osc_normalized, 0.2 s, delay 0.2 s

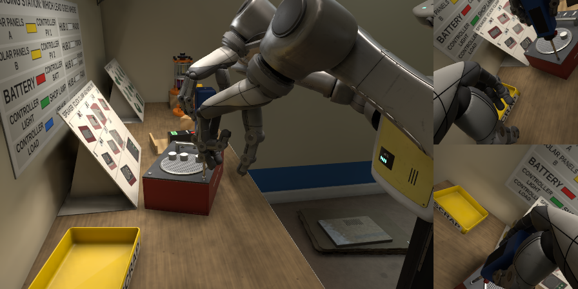R 593 -23 1086, 2 0 -100, 98 18 2, 35, tips 15 26 134, 24 77 135, 7 78 135, -12 77 131. L 563 195 1064, 1 0 -100, -82 57 0, 34, tips 14 -26 134, 26 -76 135, 7 -76 135, -11 -44 71. Base. Camera 615 645 1271, -7 -93 -36, -100 6 2

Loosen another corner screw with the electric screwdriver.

[0.000, -0.003, 0.024, 0.000, 0.000, 0.000, 0.60, 0.000, 0.000, 0.000, 0.000, 0.000, 0.000, 0.000, 0.000, 0.000, 0.000, 0.000, 0.000, 0.000, 0.000, 0.000, 0.000, 0.000, 0.000, 0.34, 0.000, 0.000, 0.000, 0.000, 0.000, 0.000, 0.000, 0.000, 0.000, 0.000, 0.000, 0.000, 0.000, 0.000, 0.000]
